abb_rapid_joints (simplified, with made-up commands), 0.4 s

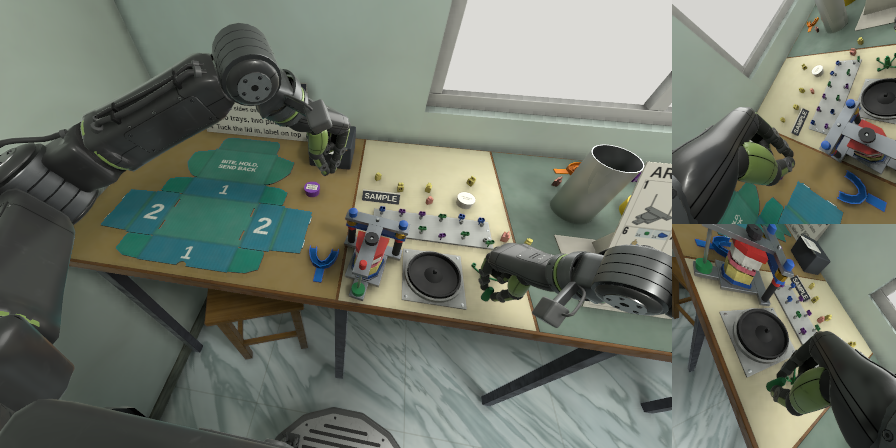R joints 97 72 -121 126 58 -35 31, 402 -226 55, 0 1 -100, 80 61 0, 2, tips 15 34 124, 16 57 126, 7 44 65, -10 41 57, -21 40 52. L joints 78 40 -63 108 71 -78 26, 501 97 218, 0 0 -100, -79 61 0, 0, tips 15 -41 124, 18 -52 125, 7 -44 68, -10 -41 61, -22 -40 55. Torso joints 444. Base. Camera 99 12 558, 63 11 -77, 17 -98 0
T_ROB_R: MoveAbsJ [97.5,72.0,-120.8,126.0,58.2,-35.2,30.8], v10, fine, tool0;
T_ROB_R: g_MoveTo 1.6;
T_ROB_R: Set_thumb [15.3,33.8,124.0];
T_ROB_R: Set_index [15.8,57.3,126.1];
T_ROB_R: Set_middle [6.5,43.6,65.1];
T_ROB_R: Set_ring [-9.6,40.6,57.3];
T_ROB_R: Set_little [-21.3,40.0,52.3];
T_ROB_L: MoveAbsJ [78.0,40.5,-62.5,107.9,70.6,-78.0,25.9], v10, fine, tool0;
T_ROB_L: g_MoveTo 0.0;
T_ROB_L: Set_thumb [14.5,-41.0,123.6];
T_ROB_L: Set_index [17.9,-52.3,125.5];
T_ROB_L: Set_middle [6.7,-43.5,68.3];
T_ROB_L: Set_ring [-9.6,-40.8,60.8];
T_ROB_L: Set_little [-21.5,-40.0,55.2];
Set_torso [443.9];
Set_base [0.0,0.0,0.0];

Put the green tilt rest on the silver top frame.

T_ROB_R: MoveAbsJ [102.3,63.4,-115.8,128.4,59.3,-44.9,43.9], v200, fine, tool0;
T_ROB_R: g_MoveTo 0.0;
T_ROB_R: Set_thumb [15.8,41.8,121.7];
T_ROB_R: Set_index [16.9,48.3,123.3];
T_ROB_R: Set_middle [6.5,44.1,63.1];
T_ROB_R: Set_ring [-10.1,41.2,56.5];
T_ROB_R: Set_little [-21.3,41.0,51.2];
T_ROB_L: MoveAbsJ [77.7,40.5,-62.7,107.9,70.3,-77.7,25.9], v10, fine, tool0;
T_ROB_L: Set_thumb [15.2,-44.7,122.5];
T_ROB_L: Set_index [17.9,-49.5,124.7];
T_ROB_L: Set_middle [6.7,-43.5,68.8];
T_ROB_L: Set_ring [-10.1,-40.8,61.2];
T_ROB_L: Set_little [-21.3,-40.1,55.1];
Set_torso [446.7];
